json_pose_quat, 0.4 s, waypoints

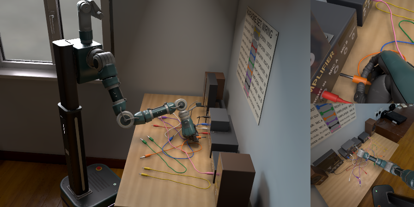R 376 -626 806, 50 -21 -84, -69 -69 -24, 2, tips 19 34 107, 19 57 108, 7 45 63, -11 43 55, -22 42 51. Base. Camera -750 -1524 1767, 59 66 -46, 76 -65 2
{"arm": {"position": [0.376, -0.626, 0.806], "rotation": [0.009, -0.873, 0.396, -0.285], "gripper": 0.002, "thumb": [0.019, 0.034, 0.107], "index": [0.019, 0.057, 0.108], "middle": [0.007, 0.045, 0.063], "ring": [-0.011, 0.043, 0.055], "little": [-0.022, 0.042, 0.051]}, "base": [0.000, 0.000, 0.000]}

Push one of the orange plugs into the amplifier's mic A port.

{"arm": {"position": [0.375, -0.627, 0.806], "rotation": [0.010, -0.873, 0.396, -0.285], "gripper": 0.000, "thumb": [0.019, 0.044, 0.102], "index": [0.021, 0.047, 0.103], "middle": [0.007, 0.045, 0.062]}}
